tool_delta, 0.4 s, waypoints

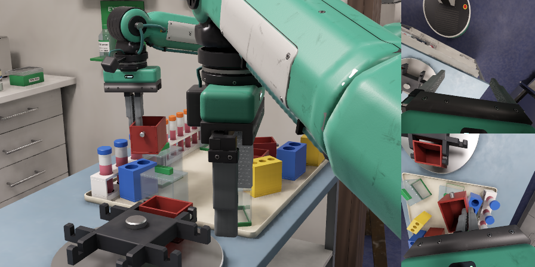R -143 310 1136, 2 100 0, -99 2 16, 4. L 31 221 520, 0 100 0, -20 0 -98, 110. Base. Camera 1354, -1 28 96, 100 2 0

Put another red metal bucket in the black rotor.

R650533507500500527496 L500501500 B500500500
